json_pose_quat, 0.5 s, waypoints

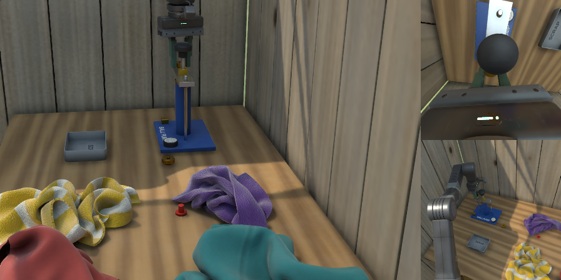R 715 219 193, 0 0 -100, -97 -25 0, 27. Base. Camera 550 -1298 575, 15 92 -37, 99 -16 2
{"arm": {"position": [0.715, 0.219, 0.193], "rotation": [0.002, 0.789, -0.614, 0.000], "gripper": 0.027}, "base": [0.000, 0.000, 0.000]}

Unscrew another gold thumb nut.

{"arm": {"position": [0.715, 0.218, 0.192], "rotation": [0.002, 0.913, -0.408, 0.001], "gripper": 0.042}}
